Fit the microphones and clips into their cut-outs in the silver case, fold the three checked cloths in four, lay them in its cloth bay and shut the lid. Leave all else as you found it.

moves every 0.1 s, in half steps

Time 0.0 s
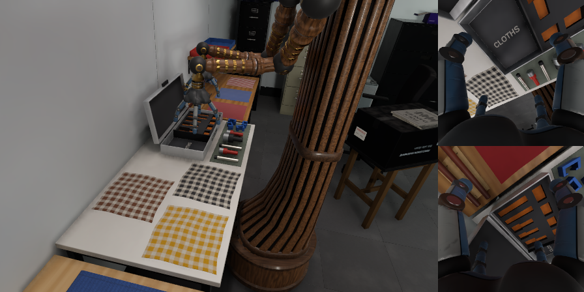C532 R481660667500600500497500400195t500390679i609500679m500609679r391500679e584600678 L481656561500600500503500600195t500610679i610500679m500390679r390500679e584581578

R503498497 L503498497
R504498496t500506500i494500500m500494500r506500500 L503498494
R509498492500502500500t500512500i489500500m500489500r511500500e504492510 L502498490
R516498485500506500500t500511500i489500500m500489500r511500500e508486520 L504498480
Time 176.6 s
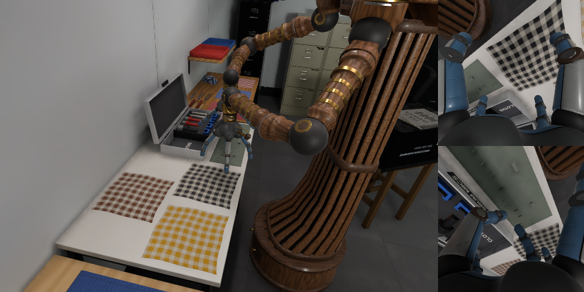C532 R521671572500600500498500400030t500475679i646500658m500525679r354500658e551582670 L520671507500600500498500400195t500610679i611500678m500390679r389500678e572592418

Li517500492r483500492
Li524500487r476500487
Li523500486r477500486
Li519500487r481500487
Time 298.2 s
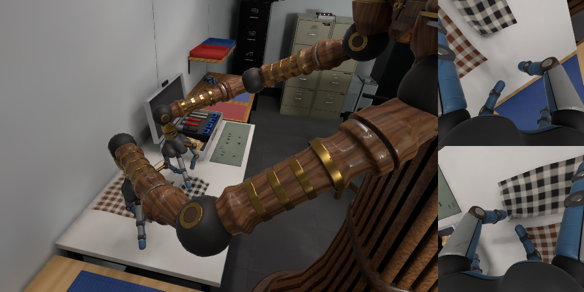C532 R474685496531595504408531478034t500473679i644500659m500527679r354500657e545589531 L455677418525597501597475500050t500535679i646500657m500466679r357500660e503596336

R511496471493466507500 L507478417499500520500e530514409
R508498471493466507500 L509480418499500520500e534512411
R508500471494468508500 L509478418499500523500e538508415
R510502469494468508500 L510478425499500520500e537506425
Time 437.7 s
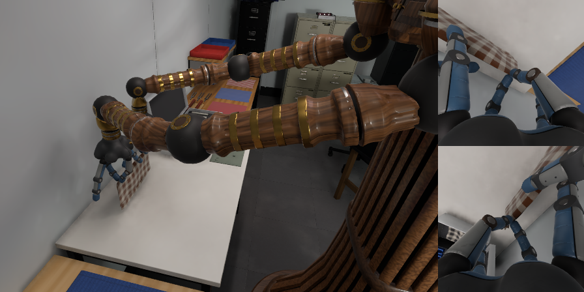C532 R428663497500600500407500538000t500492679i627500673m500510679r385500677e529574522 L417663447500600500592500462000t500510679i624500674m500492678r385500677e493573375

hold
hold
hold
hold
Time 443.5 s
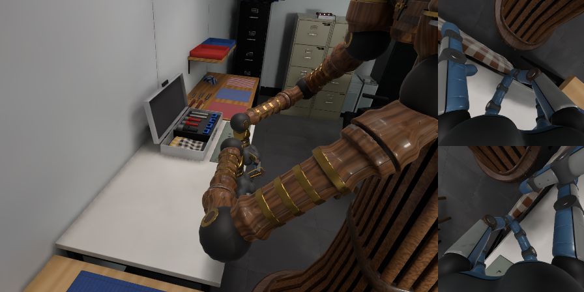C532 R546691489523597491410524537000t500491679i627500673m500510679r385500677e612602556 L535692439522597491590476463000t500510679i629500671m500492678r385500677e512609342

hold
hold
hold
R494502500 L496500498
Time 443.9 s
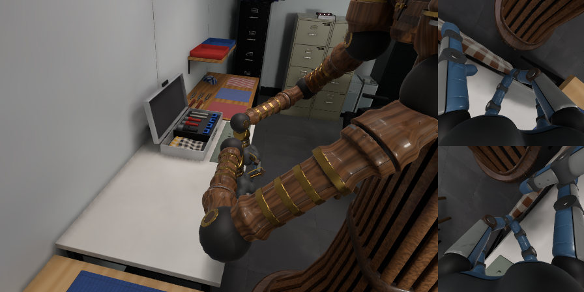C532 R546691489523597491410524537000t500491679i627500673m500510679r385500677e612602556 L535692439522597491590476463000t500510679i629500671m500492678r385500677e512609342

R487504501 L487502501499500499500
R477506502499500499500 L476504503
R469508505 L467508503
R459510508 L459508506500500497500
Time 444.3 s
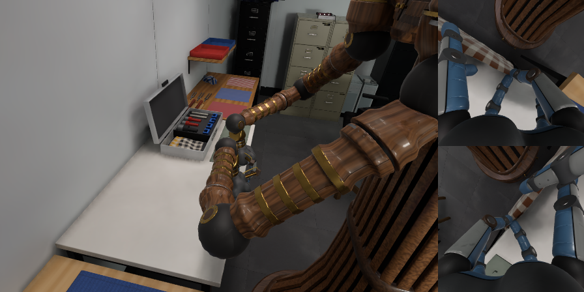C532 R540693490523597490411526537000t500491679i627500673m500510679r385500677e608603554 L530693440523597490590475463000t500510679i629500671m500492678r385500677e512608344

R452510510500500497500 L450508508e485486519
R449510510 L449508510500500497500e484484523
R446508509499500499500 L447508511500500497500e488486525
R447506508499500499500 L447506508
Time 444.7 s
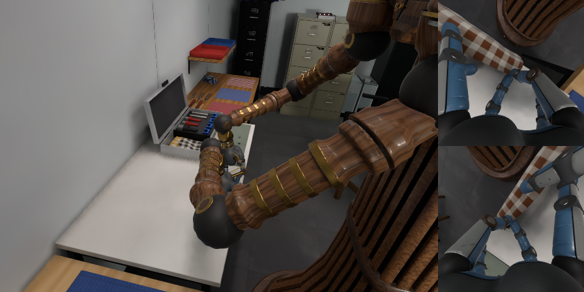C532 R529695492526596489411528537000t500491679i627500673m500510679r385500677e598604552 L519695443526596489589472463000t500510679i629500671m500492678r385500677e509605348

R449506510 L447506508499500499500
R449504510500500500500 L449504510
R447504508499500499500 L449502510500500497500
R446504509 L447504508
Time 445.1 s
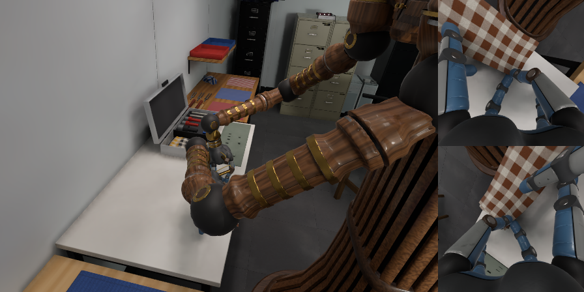C532 R517697495528595488412530536000t500491679i627500673m500510679r385500677e588604549 L507697445528595488588470463000t500510679i629500671m500492678r385500677e507603354

R446502509500500500500e445490485 L446504509500500500500e486480535
R447500508501500499500e442488485 L447502511499500499500
R449500510499500499500e444490481 L447500508
R449502510499500499500e447490478 L447500508500500497500
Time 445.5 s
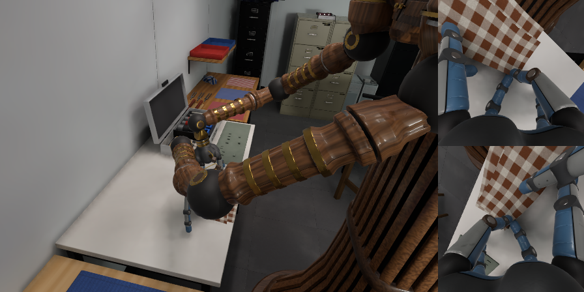C532 R506698497530595488412532536000t500491679i627500673m500510679r385500677e576602545 L496698447530595487587468464000t500510679i629500671m500492678r385500677e504599361

R449500510e447490478 L449500510
R454500507500500500500e453492479 L457500507500500500500
R463498507e458492482 L463500504
R474498505500500500500 L474498505500500500500
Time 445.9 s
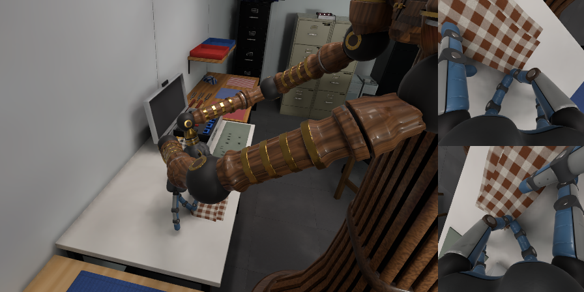C532 R494698500532594487413534536000t500491679i627500673m500510679r385500677e567600541 L484698450531594487587466464000t500510679i629500671m500492678r385500677e503596369

R484498501 L486498502
R493498498 L494498500
hold
hold
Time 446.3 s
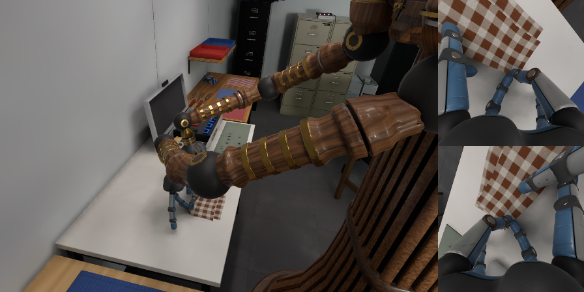C532 R492698500532594487413534536000t500491679i627500673m500510679r385500677e564600540 L482698450532594487587466464000t500510679i629500671m500492678r385500677e503595372

Ri503500498m500471479r499500500 Lm500527481
Rt500513491i505500496m500480486r492500496 Lt500486491i504500497m500518487r492500496
Rt500498497i510500493m500498495r480500489 Lt500501496i510500493m500500496r483500491
Rt500488500i517500487m500511500r478500487 Lt500510500m500488501r472500482
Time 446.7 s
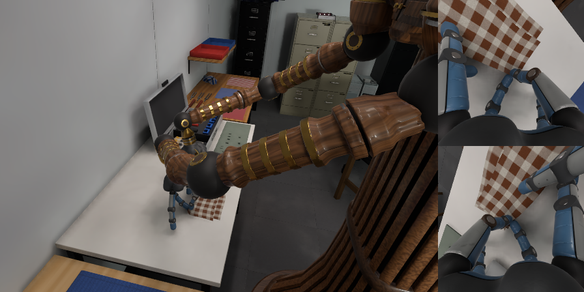C532 R492698500531594487413534536000t500491678i628500672m500510678r377500673e565600540 L482698450532594487587466464000t500510678i631500670m500492677r377500674e503595371

Rt500487501m500513501r484500489 Lt500512501i516500487m500485502
Rt500488502i509500492m500513503r486500489 Lt500511502m500486503r485500489
Rt500496500i505500496m500506501 Lt500504501i509500492m500493502
Ri505500496r494500495 Lm500498500
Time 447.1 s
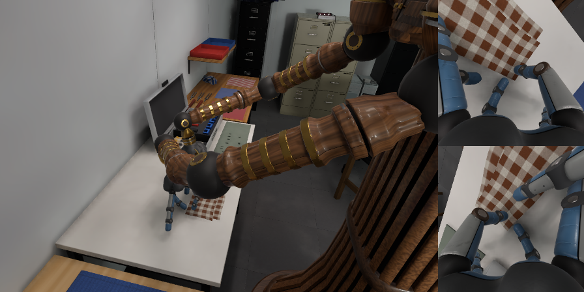C532 R492698500531594487413534536025t500477679i640500663m500522679r356500659e565600540 L482698450532594487587466464025t500523679i644500659m500478679r355500658e503595371

Rt500501500i505500496 Lt500499500
Ri504500496 Li503500497m500501500
R501498499 L500498497
R497498500i502500498 L497498497
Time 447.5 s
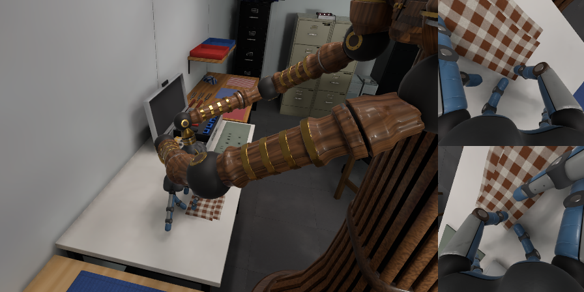C532 R492698500531594487413534536024t500478679i643500660m500522678r354500658e565600540 L482698450532594487587466464024t500522679i644500660m500478679r354500658e503595372

R492498500i503500497 L493498498
R489496500 L487498501
R487494501i505500496 L486496502
R486492502 L484492501
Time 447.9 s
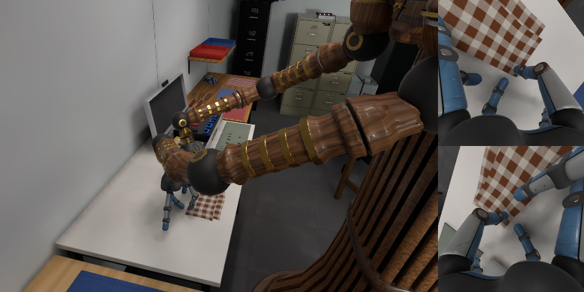C532 R489698501532594487413534536024t500478679i643500660m500522678r354500658e562599539 L479698451532594487587466464024t500522679i644500660m500478679r354500658e503594374

R484490501i504500497 L484490501
Ri501500499 L492492500
R499496499
hold
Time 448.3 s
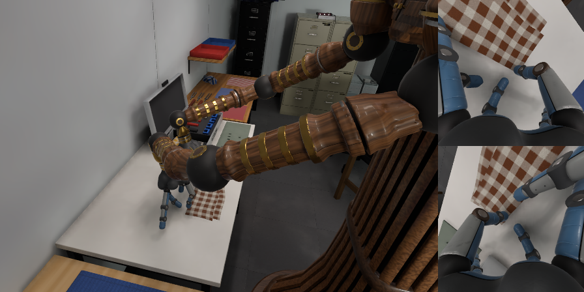C532 R487697501532594487413534536024t500478679i645500658m500522678r354500658e560598538 L476697451532594487587466464024t500522679i644500660m500478679r354500658e503593375

hold
R501496499t500494500i502500498m500506500 L503488494t500505500m500495500
R501492499t500492500m500508500 L503476492t500511500m500489500
R501486499 L502462485t500516500m500484500
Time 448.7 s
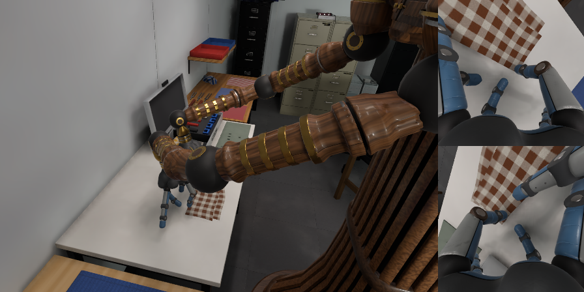C532 R487697501531594487413534536033t500473679i644500659m500526678r354500658e560598539 L477695451531594487587466464033t500527679i644500660m500474679r354500658e502592373

R501484499 L502454473t500513500m500486500
R501480499 L502454455e483488450
R501476499 L501460434e484490436
R501474499 L497466423e488494429
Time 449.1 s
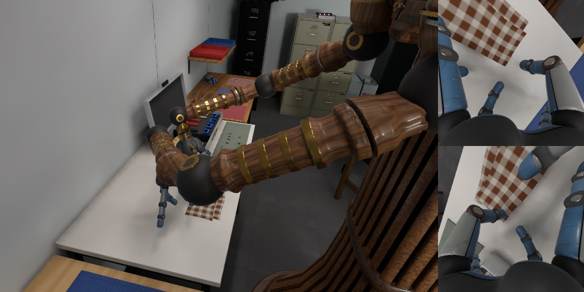C532 R487693501531594487413534536040t500470679i644500659m500530679r354500658e561597540 L477685442531594487587467464059t500539679i644500660m500461679r354500658e499591359

R503476497 L496470419e493496428
R504476493500494500500 L496472419500500500500e498498425
R507476490500484503500 L497472418501500504500e503498421
R510480488497474506500 L497472418503500509500e507494411
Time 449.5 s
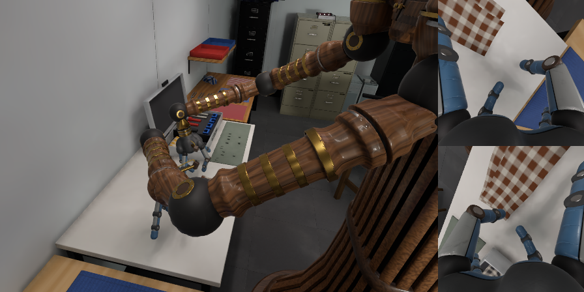C532 R487688501531594489411533531040t500470679i644500659m500530679r354500658e562595542 L475679424529595488588469463059t500540679i644500660m500461679r354500658e499590339

R512482486496468507500 L497474418504500513500e515496407
R513486482497466506500 L500476418505498514500e520496404
R512490478497464506500 L500478418507500516500e525494406
R512496475496464507500 L497478418507500516500e529492408
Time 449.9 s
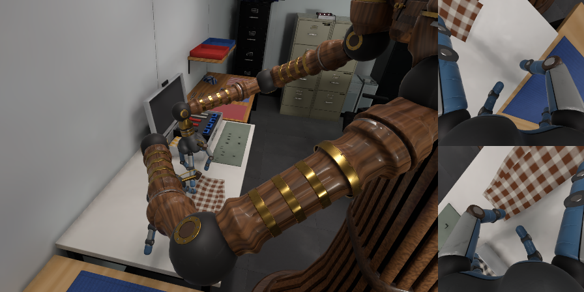C532 R490685497529596494404529505040t500470679i644500659m500530679r354500658e562593544 L474674407517598493591482462059t500540679i644500660m500461679r354500658e504589316

R512496478496464507500e493488504 L497478418507500516500
R513498479496464507500 L497478418507500516500
R511498479497466508500 L497478421505500514500
R512500478496466507500 L500480429504500513500
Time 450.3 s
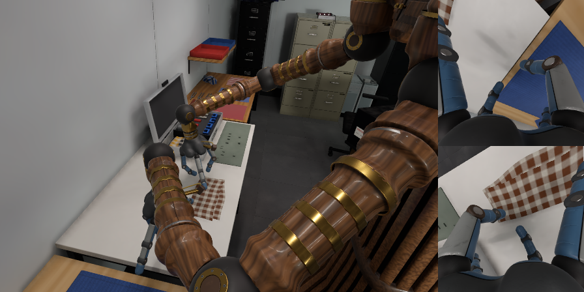C532 R492685493524597498405523478040t500470679i644500659m500530679r354500658e562591546 L473669389504600499592495462059t500540679i644500660m500461679r354500658e513588295

R512500478496464507500 L501484442503500509500
R512502478497464506500 L500488459e515486469
R511502479497464508500 L498492474
R511502479497464508500 L500496489
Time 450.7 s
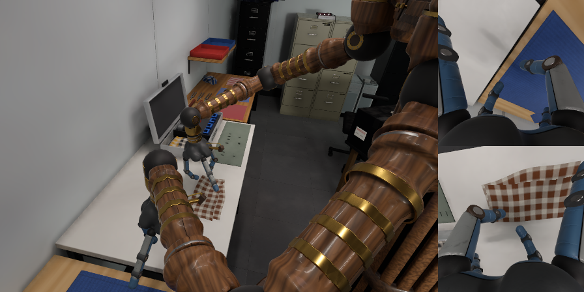C532 R494685488518598502414517451040t500470679i644500659m500530679r354500658e562590546 L472667379500600500592500462059t500540679i644500660m500461679r354500658e518585286

R512500481496466507500e493490504
R512500481496466507500e493488504
R513500479496464507500e496492504
R514500476496464507500e497492503
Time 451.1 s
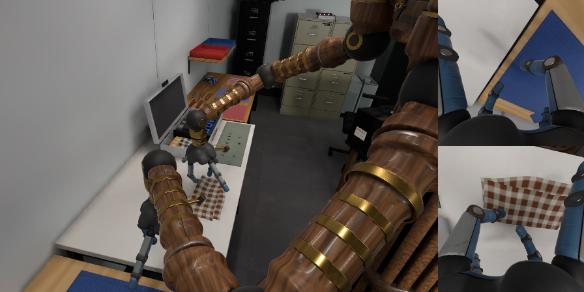C532 R496686483513599503430511429040t500470679i644500659m500530679r354500658e562588548 L472667379501600500592499462059t500540679i644500660m500461679r354500658e518585286

R511500479496466507500
R512500481496466507500
R513502479496464507500
R512502481497464508500
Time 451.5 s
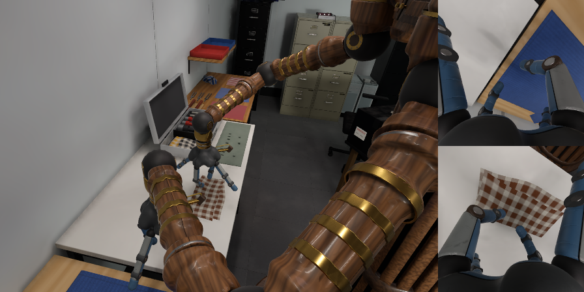C532 R498686478506600503452505412040t500470679i644500659m500530679r354500658e562586549 L472667379501600500592499462059t500540679i644500660m500461679r354500658e518585286

R512500481497466508500
R511500482497470506500
R509500486496476504500
R507500490497482503500
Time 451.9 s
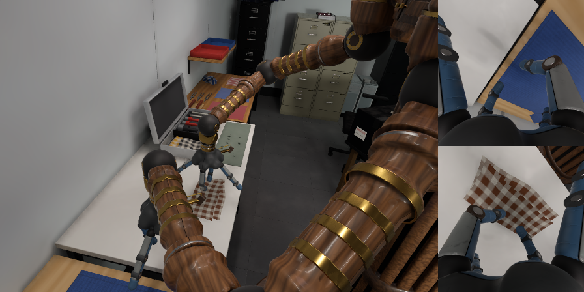C532 R499687474501600501474501403040t500470679i644500659m500530679r354500658e562585550 L472667379501600500592499462059t500540679i644500660m500461679r354500658e518585286

R507500493500488503500
hold
R501498499499500501500
hold
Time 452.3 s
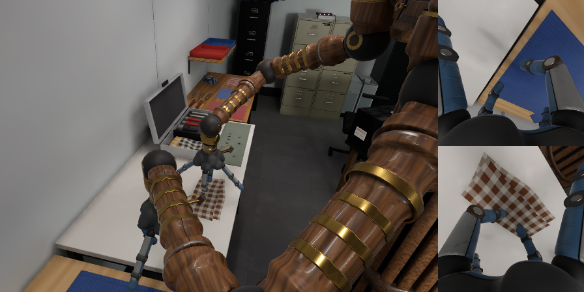C532 R500687474500600501479501402040t500470679i644500659m500530679r354500658e562584550 L472667379501600500592499462059t500540679i644500660m500461679r354500658e518585286

hold
hold
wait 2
R501500501e492494500
Re492494500 L501498501
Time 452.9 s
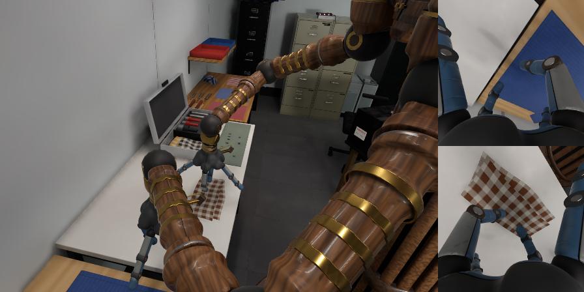C532 R500687473500600500479500402040t500470679i644500659m500530679r354500658e562584551 L472667379501600500592499462059t500540679i644500660m500461679r354500658e518585286

hold
R503498500
hold
R503500500
R503504500
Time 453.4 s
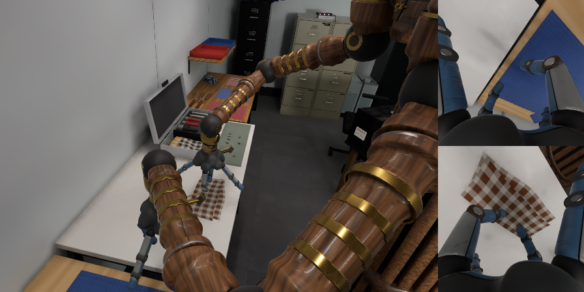C532 R500687474500600500479500402040t500470679i644500659m500530679r354500658e562584551 L472667379501600500592499462059t500540679i644500660m500461679r354500658e518585286

R503510500
R503516500
R503520500500498500500
R503524500
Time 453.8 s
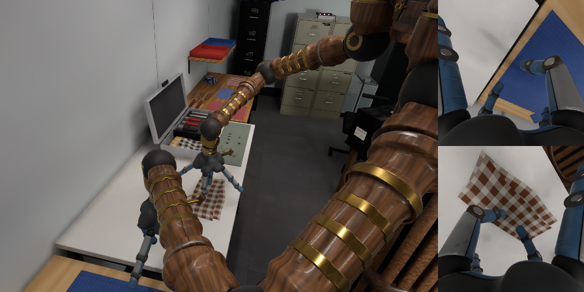C532 R500691474500600500480500402040t500470679i644500659m500530679r354500658e562585550 L472667379501600500592499462059t500540679i644500660m500461679r354500658e518585286

R504528502
R504530502
R503526500
R504522499
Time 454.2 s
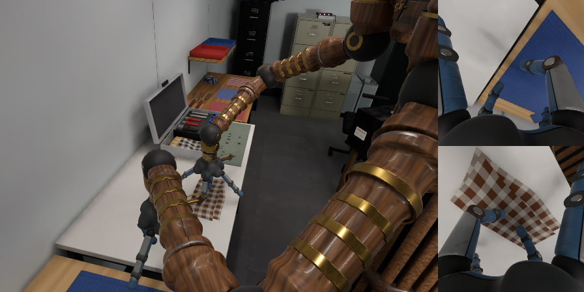C532 R500698474500600500480500402040t500470679i644500659m500530679r354500658e563588548 L472667379501600500592499462059t500540679i644500660m500461679r354500658e518585286

R503516500500500500500
R503510500
R503506500
hold
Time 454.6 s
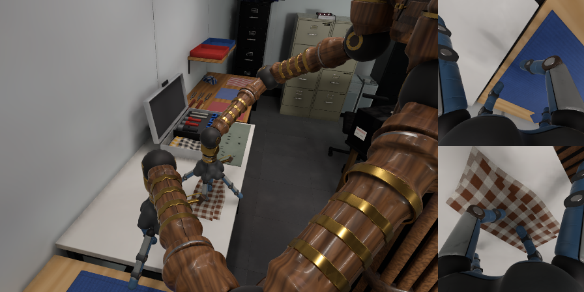C532 R500700474500600500480500402040t500470679i644500659m500530679r354500658e563590547 L472667379501600500592499462059t500540679i644500660m500461679r354500658e518585286

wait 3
R503502500
hold
R503502500
R501502501
Rm500500501
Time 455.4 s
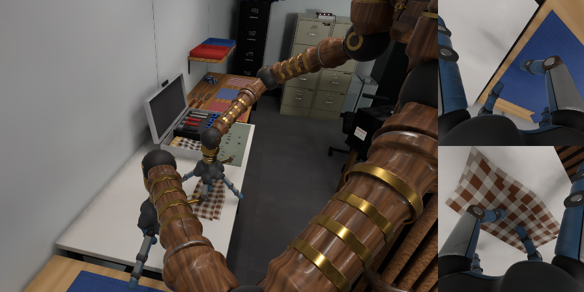C532 R501701474500600500480500402040t500470679i644500659m500530678r354500658e563590547 L472667379501600500592499462059t500540679i644500660m500461679r354500658e518585286

R501504499
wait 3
Rt500499501
hold
Rm499502502
hold
hold
Rt500505500i502500498m500496500
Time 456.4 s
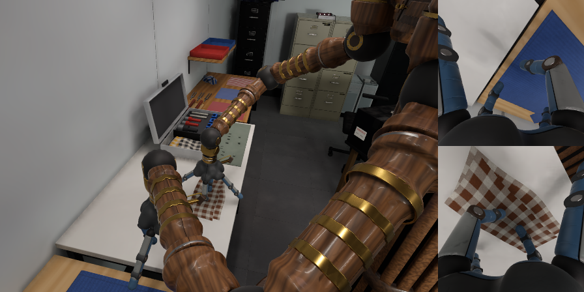C532 R500701474500600500480500402038t500470679i644500659m500528679r354500658e563590547 L472667379501600500592499462059t500540679i644500660m500461679r354500658e518585286

Rm500495500
Rt500506500m500495500
Rt500505500m500496500
Rt500505500m500496500
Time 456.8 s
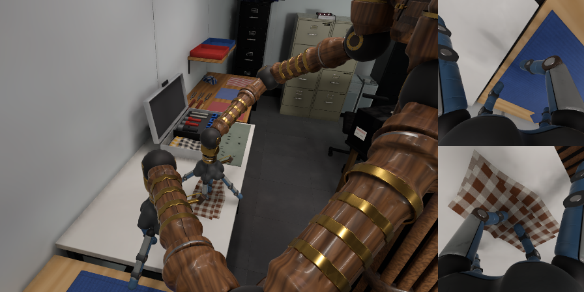C532 R500701474500600500480500402024t500478679i643500660m500522678r354500658e563590547 L472667379501600500592499462059t500540679i644500660m500461679r354500658e518585286

Rt500505500m500496500
Rt500504500
Rt500504501m500497501
R503504500t500504501m500497501
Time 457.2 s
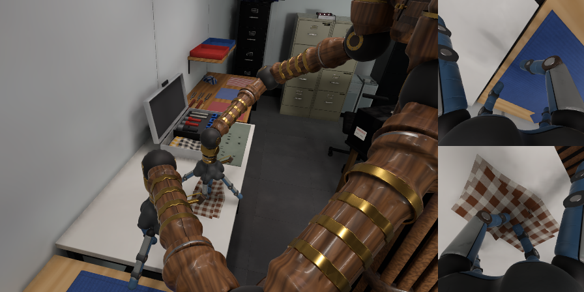C532 R500701474500600500480500402014t500484679i643500660m500518678r354500658e563590547 L472667379501600500592499462059t500540679i644500660m500461679r354500658e518585286

Rt500504501m500497501
Rt500501500m500495500 L503500500
Rm500495500
R503504500t500498500m500496500
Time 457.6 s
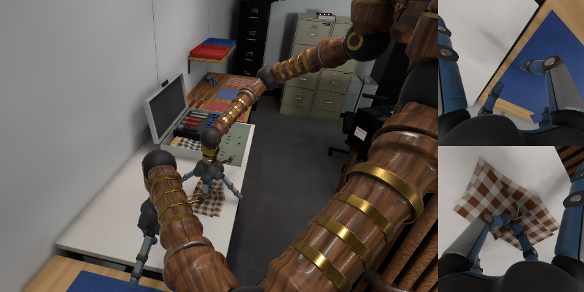C532 R500701474500600500480500402006t500487679i643500660m500512678r354500658e563590547 L472667379501600500592499462059t500540679i644500660m500461679r354500658e518585286

Rm500496500
Rm500496500
Rm500496500
Rm500495501
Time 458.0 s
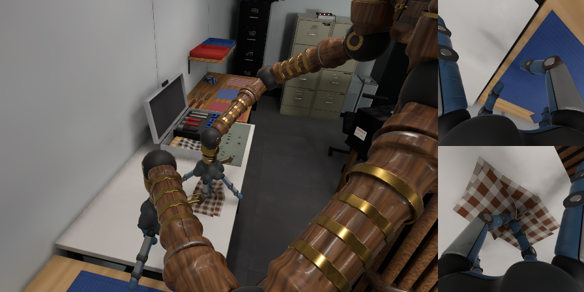C532 R500701474500600500480500402003t500486679i643500660m500508679r354500658e563590547 L472667379501600500592499462059t500540679i644500660m500461679r354500658e518585286

Rm500495502
R503506503t500504498m500494499
Rt500514493i499500500m500485489r505500505
R503506503t500522488i496500503m500476480r508500506
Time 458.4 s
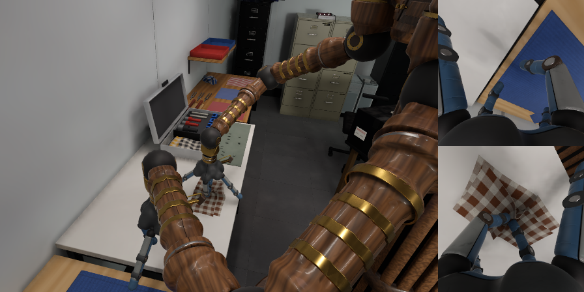C532 R500700474500600500480500402000t500485679i641500662m500505679r356500660e563590547 L472667379501600500592499462059t500540679i644500660m500461679r354500658e518585286

Rt500524486i493500506m500473477r508500506
Ri494500505m500472478r508500506
Rt500521487i495500503r508500506
Ri496500503r508500505
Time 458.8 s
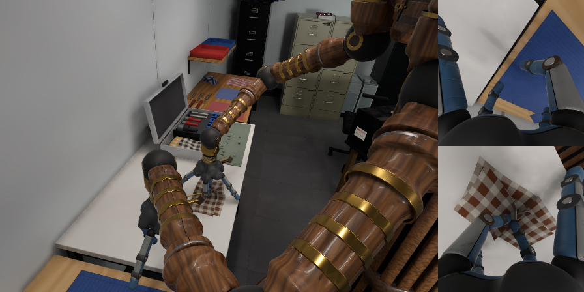C532 R500701474500600500480500402000t500487679i630500670m500507679r367500668e563590547 L472667379501600500592499462059t500540679i644500660m500461679r354500658e518585286

Ri498500502r508500505
Rr508500505
Rr508500505
Ri498500501r509500505
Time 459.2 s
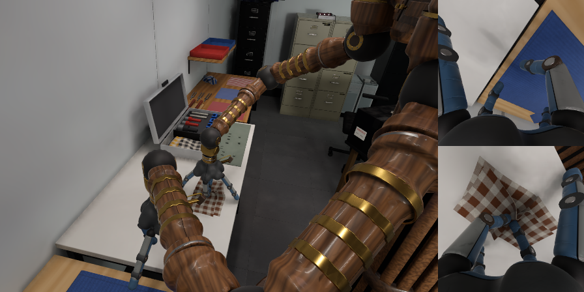C532 R500701474500600500480500402000t500487679i629500671m500507679r377500673e563590547 L472667379501600500592499462059t500540679i644500660m500461679r354500658e518585286

Ri496500502r507500504
Ri496500503r505500502
Ri495500502r504500501
hold
